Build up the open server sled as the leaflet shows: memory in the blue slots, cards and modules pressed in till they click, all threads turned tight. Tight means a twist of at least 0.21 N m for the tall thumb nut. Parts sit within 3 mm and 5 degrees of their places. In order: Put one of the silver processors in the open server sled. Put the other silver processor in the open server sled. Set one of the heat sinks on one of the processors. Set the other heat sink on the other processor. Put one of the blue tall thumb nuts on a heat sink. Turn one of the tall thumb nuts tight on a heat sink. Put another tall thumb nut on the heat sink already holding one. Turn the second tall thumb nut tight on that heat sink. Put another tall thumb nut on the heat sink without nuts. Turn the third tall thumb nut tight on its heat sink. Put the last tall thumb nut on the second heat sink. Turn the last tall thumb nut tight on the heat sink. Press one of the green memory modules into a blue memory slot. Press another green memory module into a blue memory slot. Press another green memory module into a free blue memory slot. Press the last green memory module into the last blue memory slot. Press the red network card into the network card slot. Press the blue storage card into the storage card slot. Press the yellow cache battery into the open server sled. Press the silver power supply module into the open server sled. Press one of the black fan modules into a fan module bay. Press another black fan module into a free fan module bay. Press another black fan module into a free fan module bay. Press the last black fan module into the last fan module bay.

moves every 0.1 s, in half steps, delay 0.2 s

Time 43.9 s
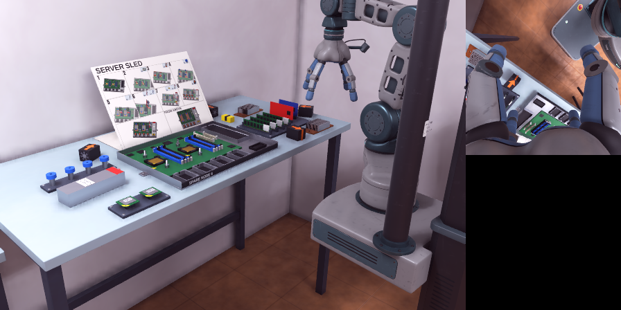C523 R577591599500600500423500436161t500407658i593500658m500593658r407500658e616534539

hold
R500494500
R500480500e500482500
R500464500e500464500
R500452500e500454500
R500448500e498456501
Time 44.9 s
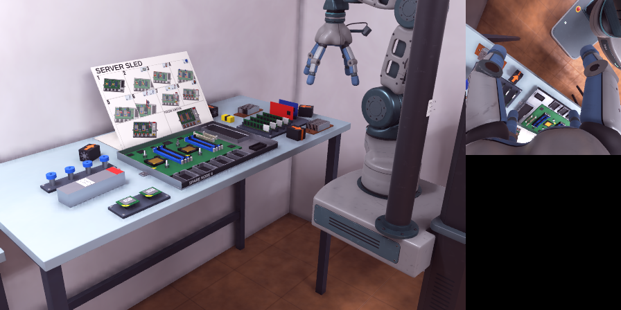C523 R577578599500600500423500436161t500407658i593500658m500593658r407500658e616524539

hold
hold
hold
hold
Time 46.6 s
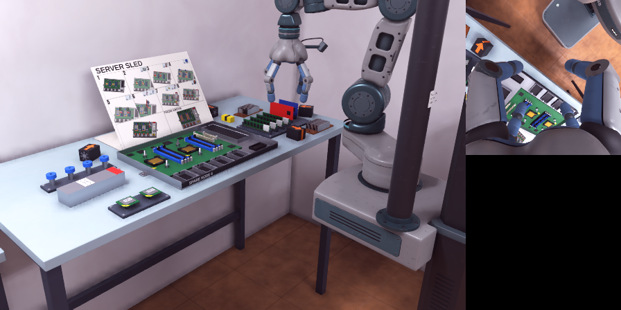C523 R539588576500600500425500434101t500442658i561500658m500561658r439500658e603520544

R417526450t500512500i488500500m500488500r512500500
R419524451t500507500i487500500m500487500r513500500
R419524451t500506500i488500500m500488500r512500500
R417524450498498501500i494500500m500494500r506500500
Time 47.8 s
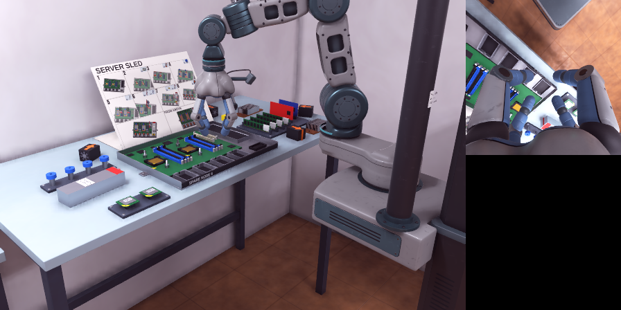C523 R487603545501600500427501431055t500463658i536500657m500537657r464500657e556521542

R419526451498498501500
R420530450501498502500
R420534450501498502500
R422542454499498503500
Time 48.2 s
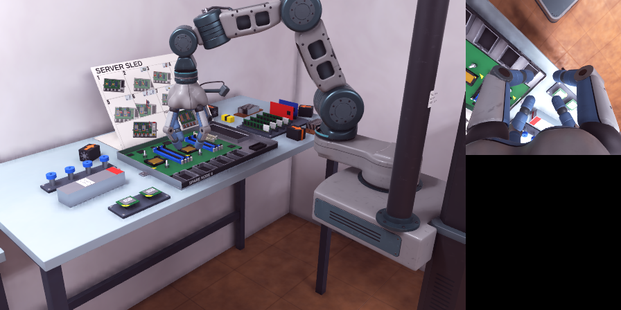C523 R470609535501600500428500430055t500463658i536500657m500537657r464500657e539526536

R427550457499498503500
R438562462
R450570469501498502500
R469566483
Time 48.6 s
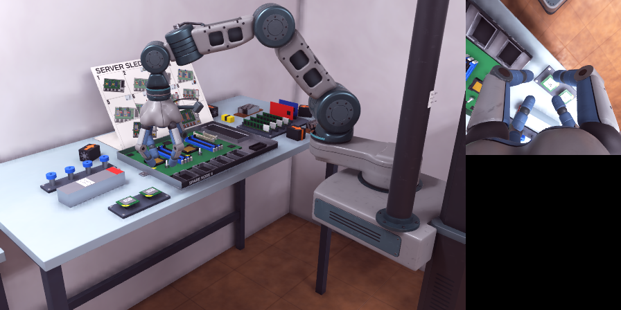C523 R454617525501600500429500429055t500463658i536500657m500537657r464500657e523534530

R486554493
R497530499
hold
hold
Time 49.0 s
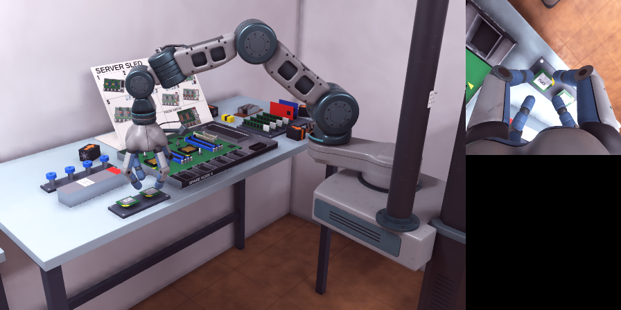C523 R446631521501600500430501429055t500463658i536500657m500537657r464500657e514542526

hold
hold
R501512502
R501522502
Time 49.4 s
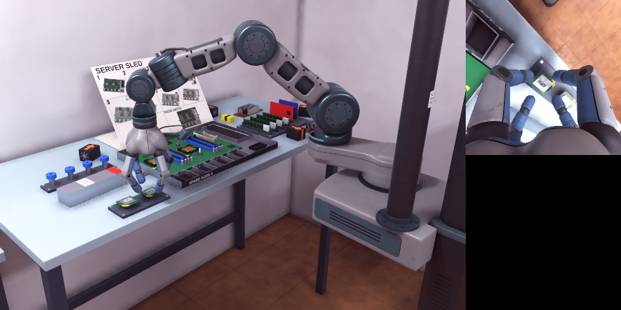C523 R446632521500600500430500429055t500463658i536500657m500537657r464500657e514542526

R501524502
R500518500
R500512500
R500506500
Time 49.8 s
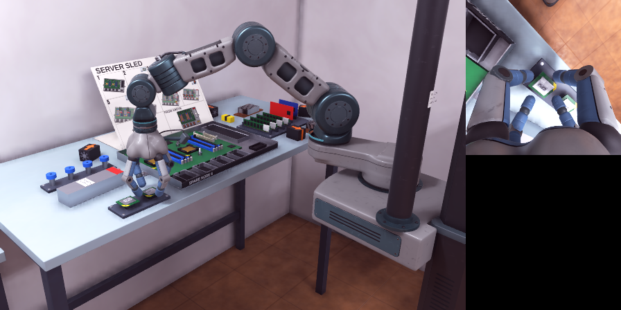C523 R446636521500600500430500429055t500463658i536500657m500537657r464500657e513543526

hold
R500500500t500506499i496500500m500496500r504500500
Rt500506499
Rt500505500i496500500r504500500
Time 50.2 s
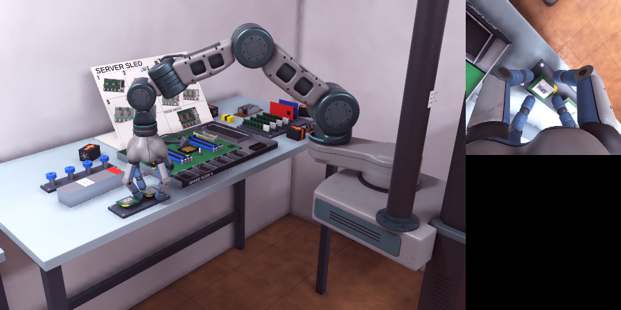C523 R446637521500600500430500429055t500463658i536500657m500537657r464500657e512544526

Rt500504500i496500500m500496500r504500500
Rt500504500i496500500m500496500r504500500
Rt500505500i496500500r504500500
Rt500499500i496500500m500501500r504500500
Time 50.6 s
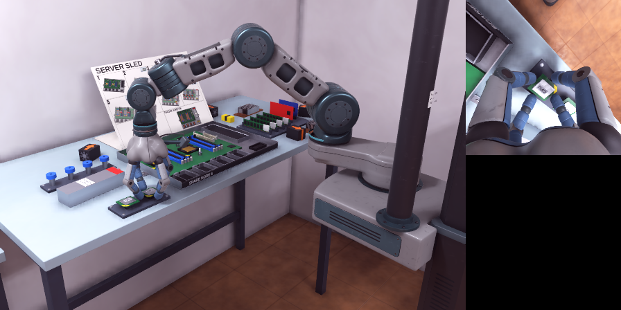C523 R446637521500600500430500429044t500469657i532500657m500532657r468500657e512544526

Ri495500500r501500500
Rt500503499i497500499m500496499r503500499
Rt500507498i492500497m500490497r508500497
Rt500508498i491500496m500489497r510500496
hold
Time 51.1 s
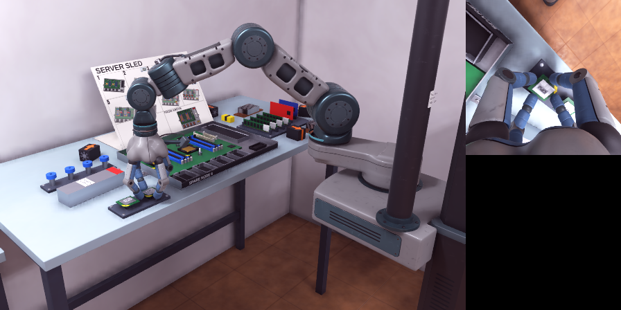C523 R446637521500600500430500429042t500471657i528500658m500532657r471500658e512544526

Rm500491497
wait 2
R503478508
R505454521
R513446554i495500498m500493498r505500498
R519456584t500502499i497500499m500496499r503500499
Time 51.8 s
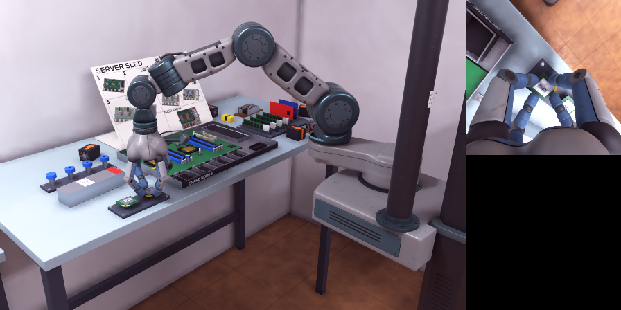C523 R446634522500600500430500429031t500476656i523500655m500526656r477500655e513543526

R523472598t500500502i502500503m500502503r498500503
R516486566t500500502m500502503
Rt500501502i501500503m500501503r499500503
Rt500504500i498500501m500497501r502500501
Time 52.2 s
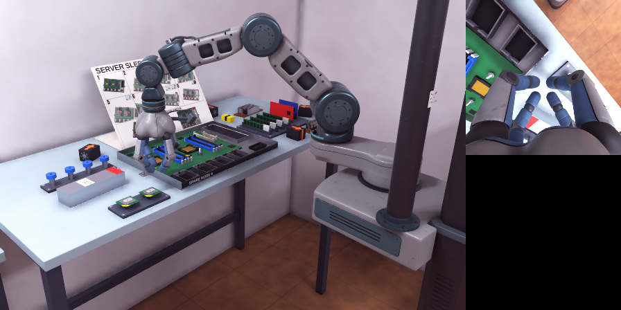C523 R450626538500600500430500429026t500478656i521500656m500523656r479500655e518539534

Rt500505500i496500500m500496500r504500500
R501500502t500505500i495500500m500495500r505500500
R500500500t500504500i495500500m500495500r504500500
Rt500505500i495500500m500495500r504500500
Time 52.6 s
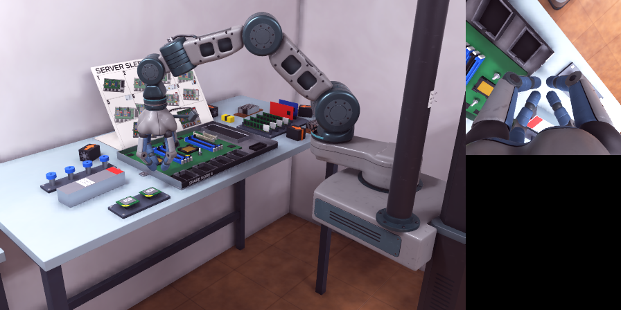C523 R450626539500600500430500429020t500482657i520500657m500521657r480500657e519539536

Rt500505500i495500500m500495500r504500500
Rt500505500i495500500m500495500r504500500
Rt500505500i495500500m500495500r504500500
Rt500505500i495500500m500495500r505500500
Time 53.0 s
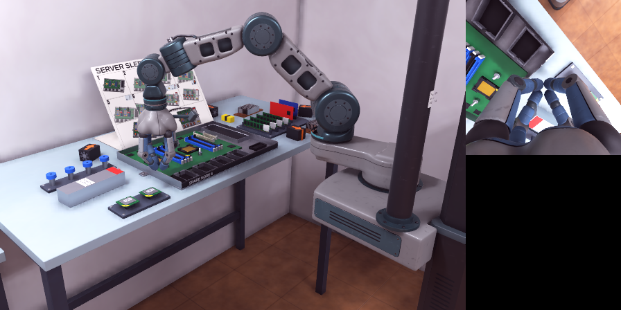C523 R450626539500600500430500429009t500488657i514500657m500515658r485500657e519539536

Rt500505500i494500500m500495500r505500500
R499498491t500488499i510500499m500509499r491500499
R494498473t500476499i522500498m500522499r479500499
R489498452t500475499i524500498m500524499r477500499
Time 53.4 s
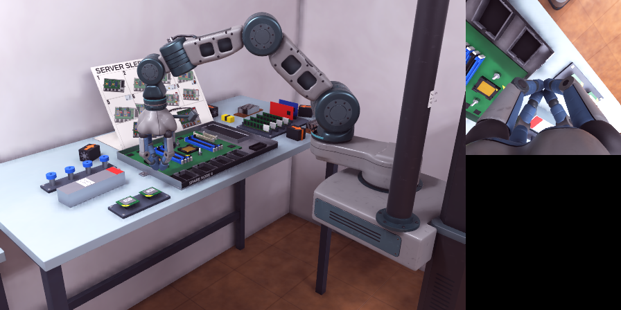C523 R450626539500600500430500429003t500490659i512500659m500512659r487500659e519539536

R487500441
R487504441i508500500
R485512442
R487522453
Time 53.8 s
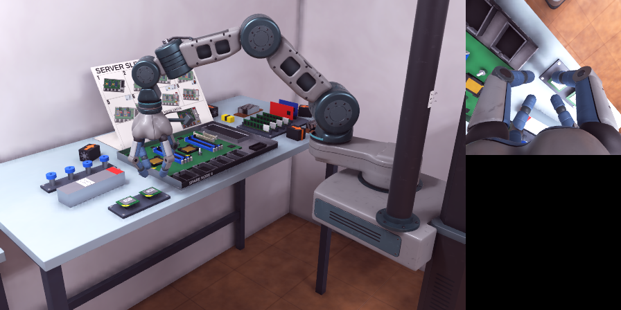C523 R448626529500600500430500429051t500465658i535500657m500535658r465500657e517539531

R493534471500498500500
R498532487
R499518496
hold
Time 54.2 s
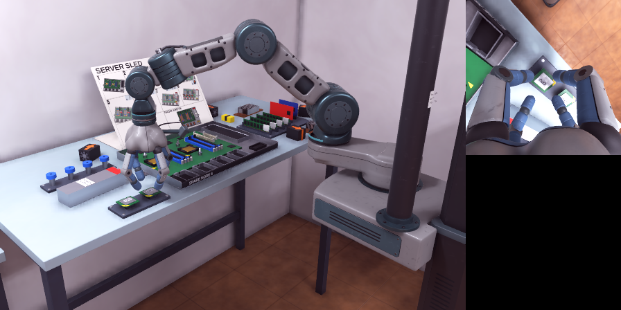C523 R446631521500600501430501428054t500464658i536500658m500537657r463500657e514542526

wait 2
R501500502
hold
R501508502
R501516502
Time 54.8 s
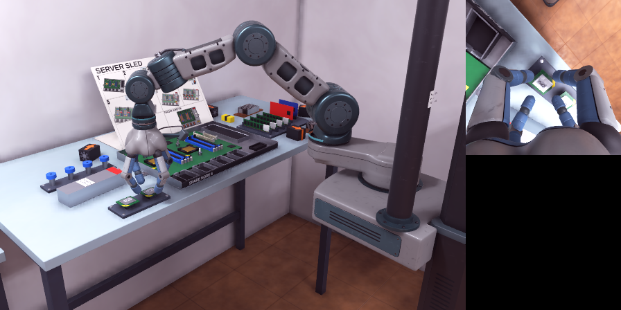C523 R446633521500600500430500428054t500464658i536500658m500537657r463500657e513543526

R501520502
R501518502
R501514502
R500508500498502501500
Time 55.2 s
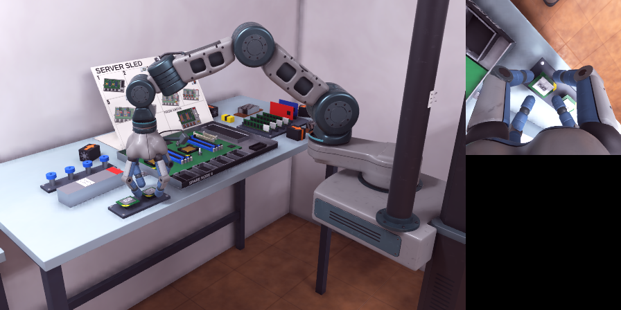C523 R446636521500600500430500428054t500464658i536500658m500537657r463500657e513543526

hold
R501500502500500500500
hold
R500500500t500506500i495500500m500495500r505500500
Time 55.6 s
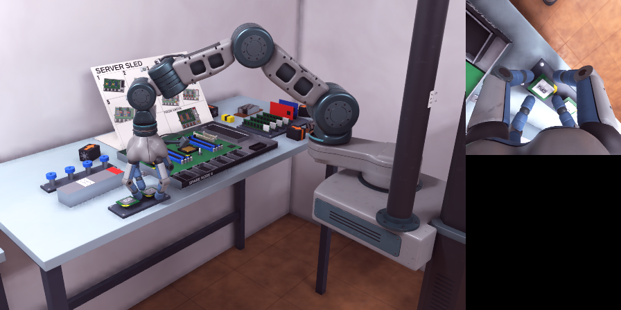C523 R446637521500600500430500429054t500464658i536500658m500537657r463500657e512544526

hold
Rt500506500i495500500m500495500r505500500
Rt500506500i495500500m500495500r505500500
Rt500506500i495500500m500495500r505500500
Rt500501499i495500500m500499500r505500500
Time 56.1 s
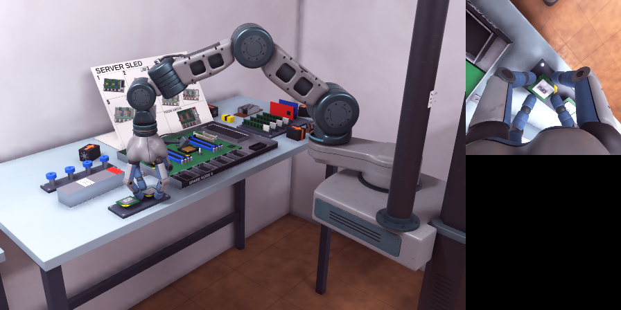C523 R446637521500600500430500429044t500469658i532500658m500532657r468500657e512544526

Rt500500499i499500500m500500499r505500500
Rt500506498i495500498m500494498r504500498
Rt500509497i491500496m500488496r508500496
Rt500509497i489500496m500488496r509500496
hold
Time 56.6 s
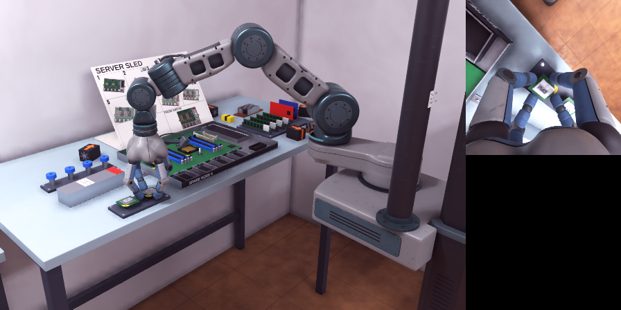C523 R446637521500600500430500429041t500472658i529500658m500532658r472500658e512544526

hold
R503476508
R505454521i491500496
R513448554t500504499i494500498m500492498r505500498
R519456581t500502500i497500499m500496499r503500499
R523470598t500499502i502500503m500502503r498500503
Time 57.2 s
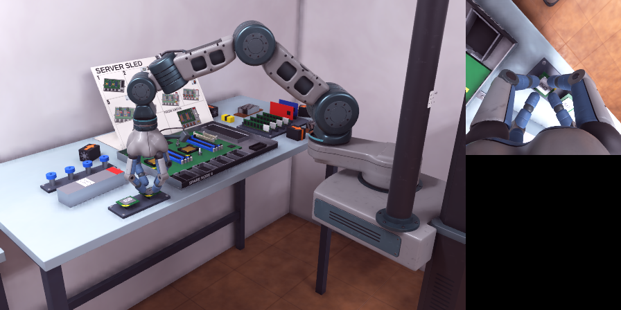C523 R446633523500600500430500428026t500479655i521500655m500523655r478500655e514542527

R516486566t500500502i501500503m500501503
Rt500501502r499500503
R500502500t500503501i497500501m500497501r503500501
R500500500t500505500i496500500m500496500r505500500
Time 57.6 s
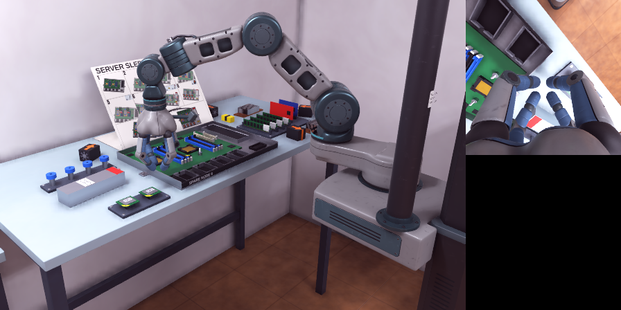C523 R450626539500600500430500429024t500479657i521500656m500522656r478500656e519539536

Rt500505500i495500500m500495500r505500500
Rt500505500i495500500m500495500r505500500
Rt500505500i495500500m500495500r505500500
Rt500505500i495500500m500495500r505500500
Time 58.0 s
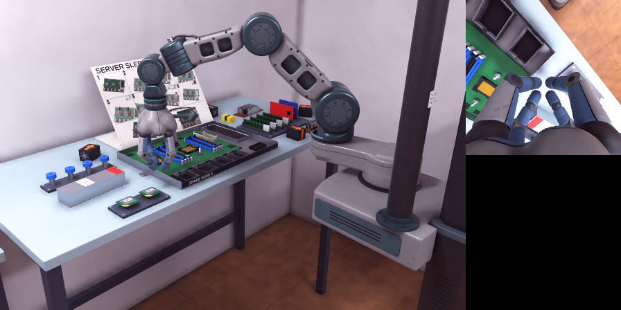C523 R450626540500600500430500429016t500484658i518500657m500519657r482500657e519539536

Rt500506500i495500500m500495500r505500500
Rt500506500i495500500m500495500r505500500
R498500494t500493500i506500500m500506500r494500500
R494498477t500479499i519500499m500518500r482500499
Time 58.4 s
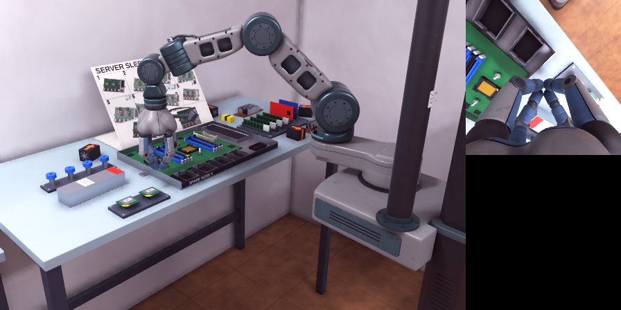C523 R450626540500600500430500429006t500489658i513500658m500513658r487500658e519539536

R491498458t500476498i524500499m500523499r477500499
R487498446500498500500t500481499
R485502442
R485510442i504500500
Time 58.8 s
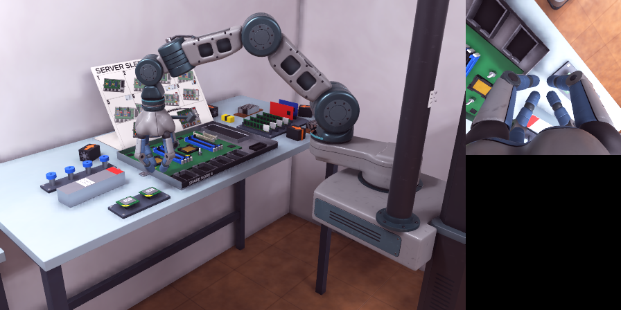C523 R449626535500600500430500428035t500473658i526500658m500526658r474500658e518539534

R487520449m500502500
R491530465
R495532482
R499522496
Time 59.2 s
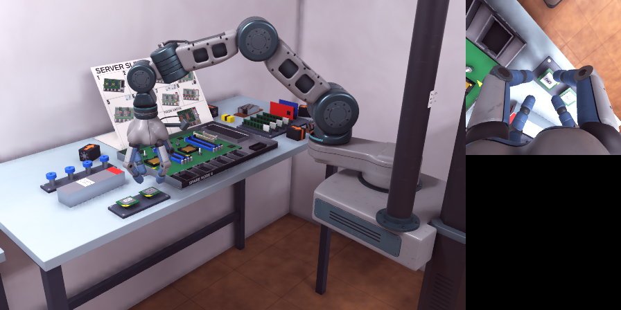C523 R446628524500600500431500428054t500463657i536500658m500536657r464500658e515541527

R502508499
hold
hold
R500502500
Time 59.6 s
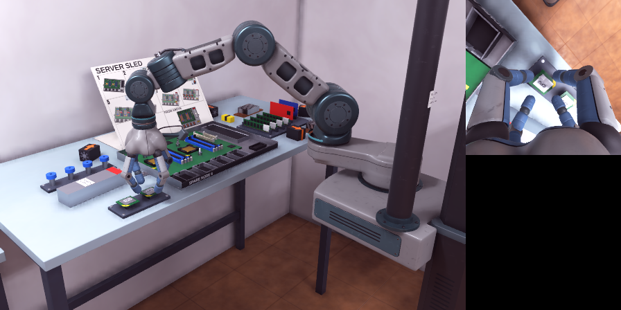C523 R445633521500600500431500428054t500463657i536500658m500536657r464500658e513543526

R500510500
R500520500
R500522500
R500518500
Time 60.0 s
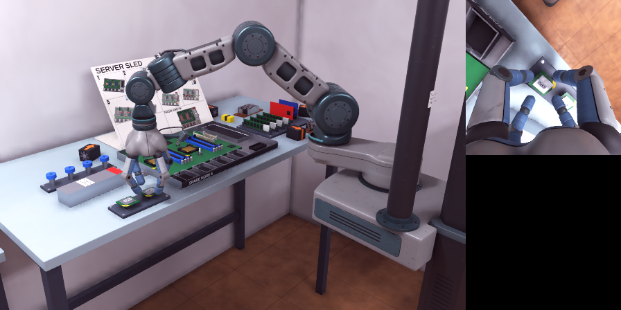C523 R446634521500600500431500428054t500463657i536500658m500536657r464500658e513543526

R501512502
R501508502
hold
hold
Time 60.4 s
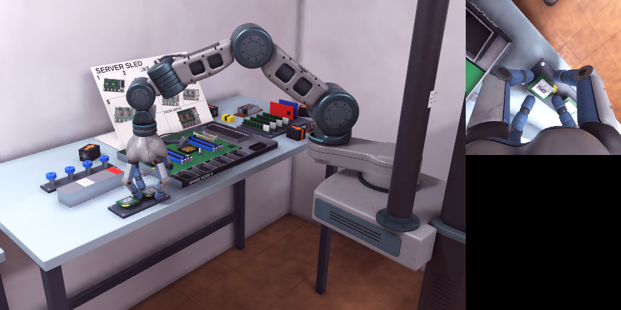C523 R446638521500600500431500428054t500463657i536500658m500536657r464500658e512544526

Rt500505500i495500500m500496500r505500500
hold
Rt500505500i495500500m500496500r505500500
Rt500505500i495500500m500496500r505500500
Rt500505500i495500500m500496500r505500500
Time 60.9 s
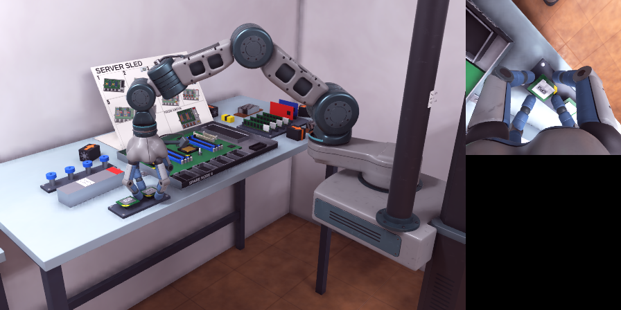C523 R446638521500600500431500428048t500467657i533500658m500534657r467500658e512544526

Rt500502500i495500500m500496500r505500500
Ri499500500m500499500r501500500
Rt500504498i494500497m500494498r506500497
Rt500507497i490500496m500490496r510500496
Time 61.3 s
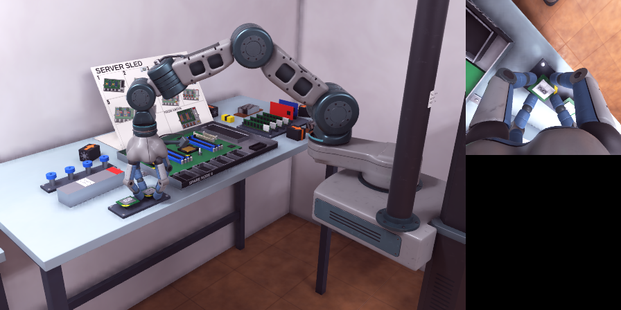C523 R446638521500600500431500428043t500470658i529500658m500532658r471500658e512544526

R500500500
hold
hold
R500476507
R505452521
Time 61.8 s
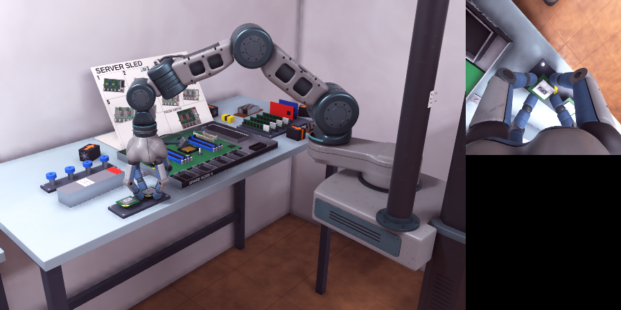C523 R446638521500600500431500428041t500471657i528500657m500531657r472500657e512544526

R513444551
R519454581
R523470601
R524482607
